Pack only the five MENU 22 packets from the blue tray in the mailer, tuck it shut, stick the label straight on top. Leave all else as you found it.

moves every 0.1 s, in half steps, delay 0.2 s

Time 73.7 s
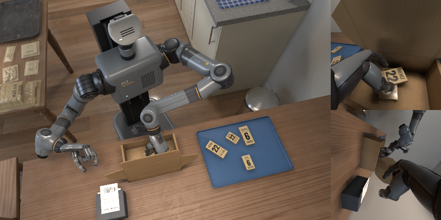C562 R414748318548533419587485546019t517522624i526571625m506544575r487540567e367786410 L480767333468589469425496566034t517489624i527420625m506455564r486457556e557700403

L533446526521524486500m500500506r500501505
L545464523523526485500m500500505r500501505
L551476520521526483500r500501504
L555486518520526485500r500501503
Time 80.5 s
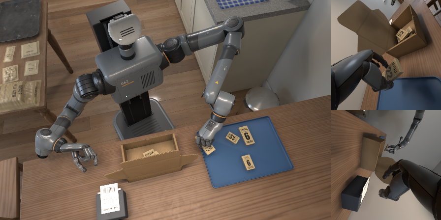C562 R414748318548533419587485546019t517522624i526571625m506544575r487540567e367785410 L536755346506596473575513565025t516483624i526427625m506455564r486457556e574694456

L398474495505520504500t501495499i500505499
L397480494500518500500i500504499m500500501r500500501
L397488491495518496500m500500502r500501502e485478445
L395498487492518494500i499505499r500501503e481472441
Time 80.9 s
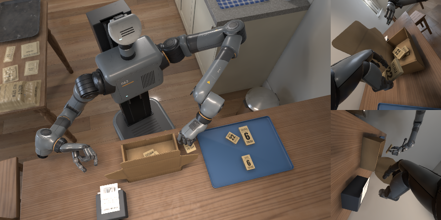C562 R414748318548533419587485546019t517522624i526571625m506544575r487540567e367785410 L514748345498597477584514553025t516483624i526427625m506455564r486457556e572691445

L400512481488514490500t501494499i499507499
L406524476483514489500t501492500i499508499r500500501
L420540472480512487500t501491499i499509498m500500499r500499499
L434556467478510485500t501490499i499509498r500499498
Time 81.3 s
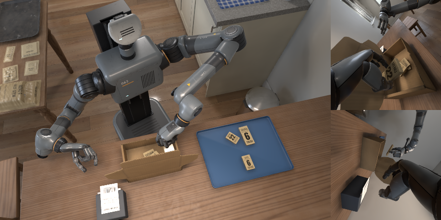C562 R414748318548533419587485546019t517522624i526571625m506544575r487540567e367785410 L492749342502596471590511542025t516483623i526427625m506455566r487458559e567685430

L454566468480510489500t502489498i499510498m500500498
L473572470485508493500r500500498
L489564481
L501552493496500499500
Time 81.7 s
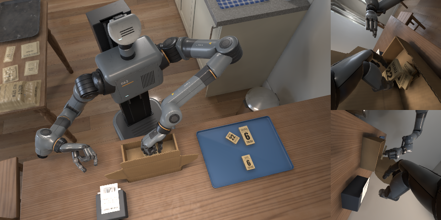C562 R414748318548533419587485546019t517522624i526571625m506544575r487540567e367785410 L479761334508590458594507533025t516482623i526427625m506455564r486457557e563692415

L503532500t501491499i499509498
Lt501495500i499506499
Lt501496500i499505500m500500501r500500501
L500500500t502495499m500500502r500501502
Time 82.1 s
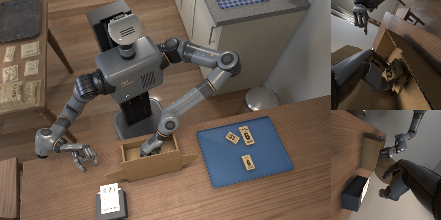C562 R414748318548533419587485546019t517522624i526571625m506544575r487540567e367785410 L478770333509589455595507532025t516482623i526427625m506455564r486457556e564700413

Li500505499
Lt500498500i500502499m500501500r500500499
L500498500t499500500i500500499m500500498
L500496500t499501500i500499500
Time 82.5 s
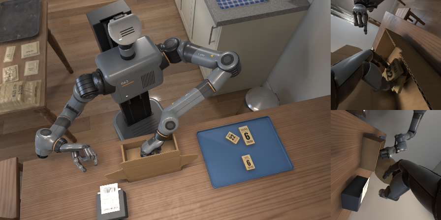C562 R414748318548533419587485546019t517522624i526571625m506544575r487540567e367785410 L478770333509589455594507532026t517483623i526427625m506455565r487458558e564700413

L500494500t500502500i500498500
L502482501t500503500i500498500
L502464501t500505500i500495500m500500501r500500501
L515452504t500503500m500501505r500501505
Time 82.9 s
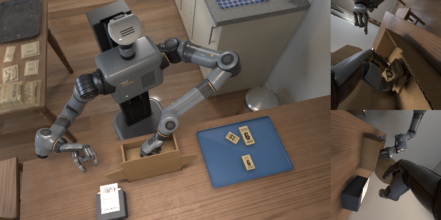C562 R414748318548533419587485546019t517522624i526571625m506544575r487540567e367785410 L478769333509589455594507532028t516485623i526425625m506455563r486458556e564699413

L534450509502498501500m500500506r500502506e498438544
L560452515502498504500i500498500m500500506r500502507
L581452517503498505500i500499500m500500506r500501505
L593456521505496507500m500500505r500500504
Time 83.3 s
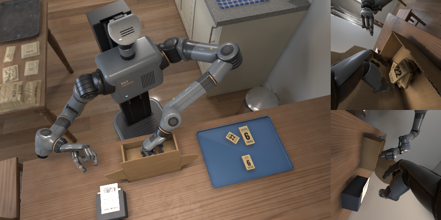C562 R414748318548533419587485546019t517522624i526571625m506544575r487540567e367786410 L483759334508589455594508533034t516488623i527420625m506456568r487459561e564687423

L596462524506494505500
L598474525506494505500m500500502
L601482525506494505500t501499500
L604490524506492505500
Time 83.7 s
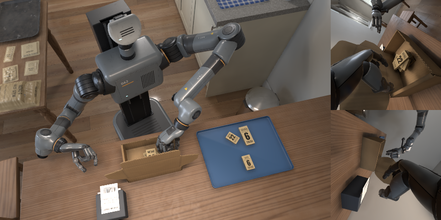C562 R414748318549533419587485546019t517522624i526571625m506544575r487540567e367786410 L503750338505591458593511536034t516489623i527420625m506456574r487460566e569686441

L602498526505490504500e513522564
L601508527503488503500e506516559
L598516528503486503500
L597522526503482500500
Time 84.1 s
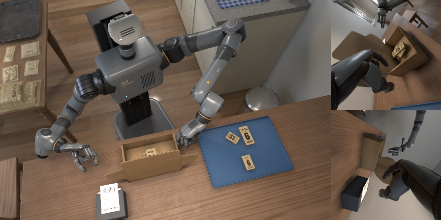C562 R414748318549533419587485546019t517522624i526571625m506544575r487540567e367785410 L526749344504592460589514542033t517488623i527420625m506456575r487460566e573692455

L592528525501480498500
L584532526501478496500
L581534527499476494500
L577534526498474493500
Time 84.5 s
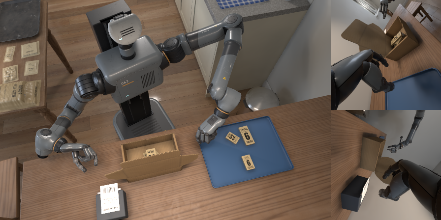C562 R414748318548533419587485546019t517522624i526571625m506544575r487540567e367785410 L546754350509592462583514554033t517488623i527420625m506456575r487460566e573696466

L571536526498474493500
L568536524498472490500
L566536523496470489500
L561536523496470489500
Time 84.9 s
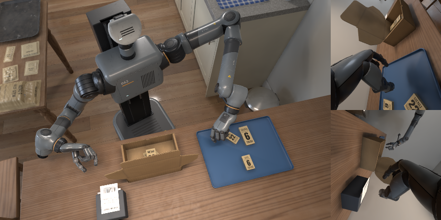C562 R414748318548533419587485546019t517522624i526571625m506544575r487540567e367785410 L563762356521591464571511569033t517488623i527420625m506456575r487460566e572698474

L558540524498472490500
L543540517498478493500
L527538508497484495500
L513526503498492496500
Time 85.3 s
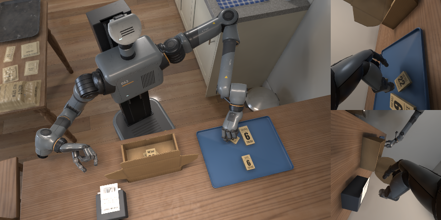C562 R414748318548533419587485546019t517522624i526571625m506544575r487540567e367785410 L577770361534588468555508583033t517488623i527420625m506456575r487460566e571701479

hold
hold
hold
L499502502500498500500
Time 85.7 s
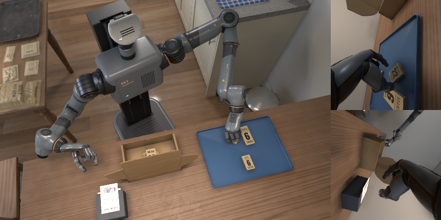C562 R414748318548533419587485546019t517522624i526571625m506544575r487540567e367785410 L579775361538587469551508586033t517488623i527420625m506456575r487460566e571702479

L499508504
L499518504
L500524503t500498500i500502500
L500522500t500496500i500504500m500500499
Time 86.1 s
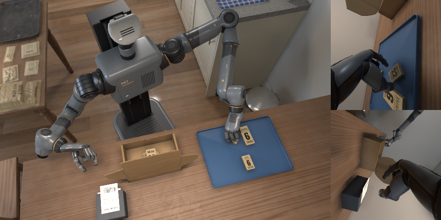C562 R414748318548533419587485546019t517522624i526571625m506544575r487540567e367785411 L579776362538587470550508586033t517488623i527420625m506456575r487460566e571702479

L500518500t500498500i500502500m500500501
Lt500497500i500503500m500500499
L500502500t500501500i500499500m500500501
hold
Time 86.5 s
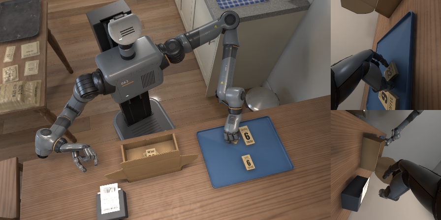C562 R414748318548533419587485546019t517522624i526571625m506544575r487540567e367785410 L579780362538587470550508586029t517485623i526422625m506456575r487460566e572703478

Lt500496500i499505500
Lt500490500i499510500
Lt500497500i500503500m500500499
Lt501493499i500507499m500500497r500500498
Lt501490498i499510497r500500497
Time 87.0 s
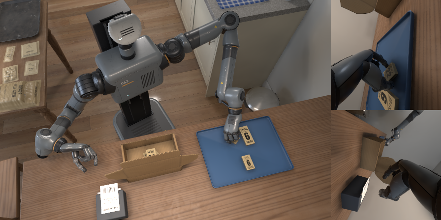C562 R414748318548533419587485546019t517522624i526571625m506544575r487540567e367785411 L579780362538587470551508586022t517480624i526427625m506456575r487460566e572703477

Li499510498m500500497
Li499510498m500500497r500500497
Lt501492499i499508499m500500497r500500497
Lt501491499i499509498m500500497
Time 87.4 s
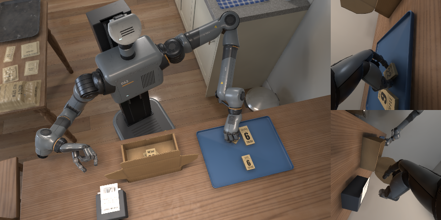C562 R414748318548533419587485546019t517522624i526571625m506544575r487540567e367785411 L579780362538587470550508586020t516479623i526428624m506456572r487460563e572703478

Lt502491499m500500497r500500497
Lt502490499i499511498m500500497
L500488500m500500497r500499497
L500462500
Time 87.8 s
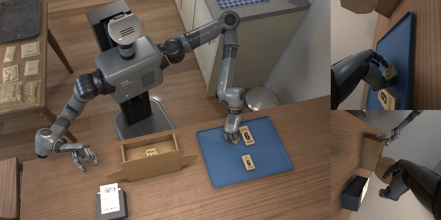C562 R414748318548533419587485546019t517522624i526571625m506544575r487540567e367785411 L579780362538587470550508586020t516479623i526428625m506456568r487460560e572703478

L492440491500506500500t502493499i500507499m500500497r500499498
L475432480504518501500t502496499i500504499m500499499r500499499
L454436471507526503500r500499501
L437448467509528505500t501494499i499506499m500500502
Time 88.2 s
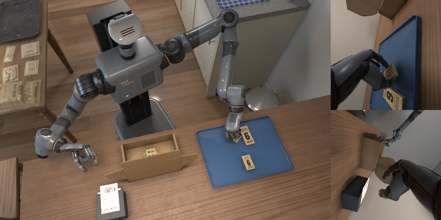C562 R414748318548533419587485546019t517522624i526571625m506544575r487540567e367785410 L578771361537588469553508584020t516479624i526428625m506456565r487458557e571701479

L429458466507528503500t501495499i500505499r500500502e507480459
L424464470507528503500e506478454
L419468471506528505500m500500501e506480454
L414474472506528505500
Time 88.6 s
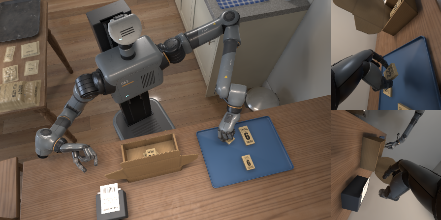C562 R414748318548533419587485546019t517522624i526571625m506544575r487540567e367786410 L564760354528590467570505571021t517480623i526428625m506456566r487458559e572697471

L410474474505528504500m500500501r500501501
L408476477502526504500
L407478479502524504500
L405482478500524503500e497482446
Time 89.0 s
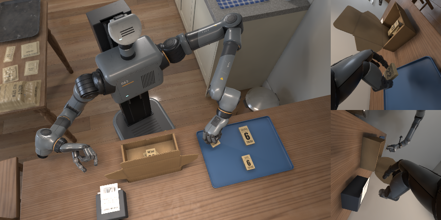C562 R414748318548533419587485546019t517522624i526571625m506544575r487540567e367785410 L544754348518592466583504555021t517480623i526428625m506456567r487459560e573693460

L404486479500524503500e495482445
L401488480497522503500e492486443
L401492480496522502500e492488440
L401494480496522502500e487488436
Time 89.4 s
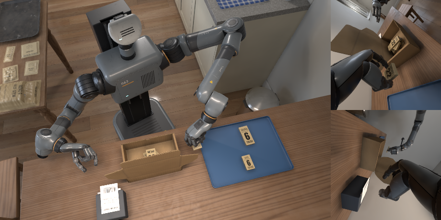C562 R414748318548533419587485546019t517522624i526571625m506544575r487540567e367786410 L523751343510593463592506539021t517480623i526428625m506456567r487459560e572690448

L401500480496522502500e484490433
L399506478494522501500e479492430
L401514477493520499500e474492427
L402526478493518499500t501493499i500506499m500500499r500499499e468492425
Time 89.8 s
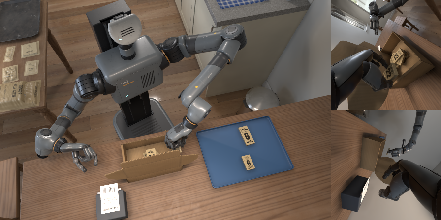C562 R414748318548533419587485546019t517522624i526571625m506544575r487540567e367785410 L501750339503591460597507523021t517480623i526428625m506456567r487459560e568687433

L417542479493518499500t501492499i500507499e468500428
L440556482493514499500t501491499i499508499m500500498r500499498
L465560490497510500500t501490499i499509498m500500498r500499498
L487554494499504502500t501490499i499511498m500499498
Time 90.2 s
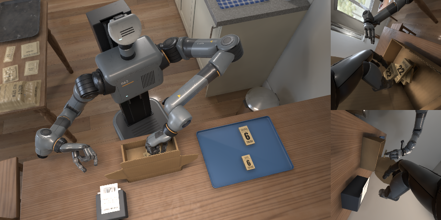C562 R414748318548533419587485546019t517522624i526571625m506544575r487540567e367785410 L481757334498589455599507509021t517479623i526428625m506456567r487458559e561687417

L500540497t501492499i499509498m500499498r500500498
L502518501t502495499i500505499r500500499
Lt502496499i500504499m500501501r500501501
Lm500501502r500501502
